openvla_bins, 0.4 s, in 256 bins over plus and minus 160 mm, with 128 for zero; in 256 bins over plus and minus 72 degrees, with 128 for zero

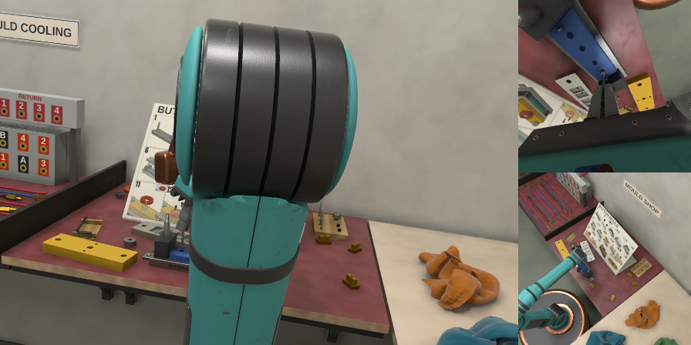R -155 107 966, -40 83 39, -51 16 -85, 3. Base. Camera 444, 11 -96 -24

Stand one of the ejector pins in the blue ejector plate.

127 133 130 128 128 128 0 128 128 128
